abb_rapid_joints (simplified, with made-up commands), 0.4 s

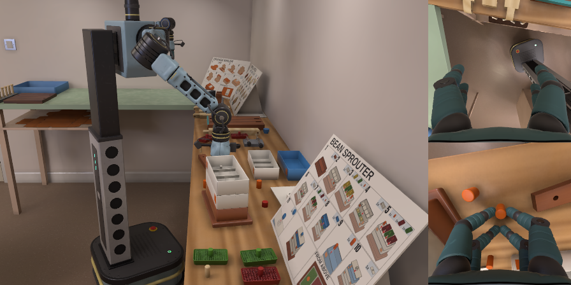R joints 90 120 -131 92 88 -49 -84, 142 -616 27, 0 0 -100, 56 83 0, 14, tips 19 -13 132, 19 17 131, -19 7 131, -19 -6 132. L joints 34 80 -19 133 94 -107 118, 342 308 302, 0 0 -100, -34 -94 0, 112, tips 19 66 131, 19 -66 131, -19 -66 131, -19 66 131. Torso joints 826. Base. Camera -443 -1601 543, 47 82 -32, 87 -49 1
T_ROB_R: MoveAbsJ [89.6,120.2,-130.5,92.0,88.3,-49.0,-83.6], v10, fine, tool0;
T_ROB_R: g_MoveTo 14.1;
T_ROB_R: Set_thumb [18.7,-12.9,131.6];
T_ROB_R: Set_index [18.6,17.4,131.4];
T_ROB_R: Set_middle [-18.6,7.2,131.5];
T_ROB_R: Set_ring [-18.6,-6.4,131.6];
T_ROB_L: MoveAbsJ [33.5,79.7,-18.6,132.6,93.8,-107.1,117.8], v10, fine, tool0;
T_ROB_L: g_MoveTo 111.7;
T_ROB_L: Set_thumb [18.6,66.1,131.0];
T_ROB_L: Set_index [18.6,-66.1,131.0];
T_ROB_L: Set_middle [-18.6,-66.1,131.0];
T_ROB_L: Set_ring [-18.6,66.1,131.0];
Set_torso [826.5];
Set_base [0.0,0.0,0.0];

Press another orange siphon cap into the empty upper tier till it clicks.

T_ROB_R: MoveAbsJ [86.5,123.6,-123.3,96.3,87.7,-53.6,-75.0], v80, fine, tool0;
T_ROB_R: g_MoveTo 0.0;
T_ROB_R: Set_thumb [18.7,-6.9,128.6];
T_ROB_R: Set_index [18.6,4.2,126.8];
T_ROB_R: Set_middle [-18.6,-4.1,125.6];
T_ROB_R: Set_ring [-18.6,6.6,125.6];
T_ROB_L: MoveAbsJ [33.4,80.0,-18.5,132.6,93.9,-106.8,117.7], v10, fine, tool0;
T_ROB_L: Set_index [18.6,-66.2,131.0];
T_ROB_L: Set_middle [-18.6,-66.2,131.0];
